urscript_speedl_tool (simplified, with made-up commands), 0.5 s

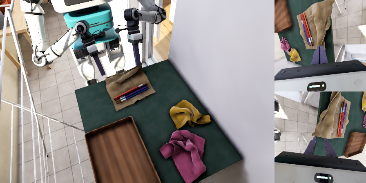R -225 723 650, 26 88 -39, 34 -47 -82, 37. L -19 701 694, 11 86 -50, -33 50 80, 2. Base. Camera 784, -3 82 57, 100 3 0

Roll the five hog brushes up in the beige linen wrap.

right: speedl(in_tool([0.074, 0.125, 0.010, 0.03, 0.07, -0.09]), a=5)
right: rq_move(152)
left: speedl(in_tool([0.000, 0.000, 0.000, 0.00, 0.00, 0.00]), a=5)
left: rq_move(250)
set_base([0.000, 0.000, 0.000])
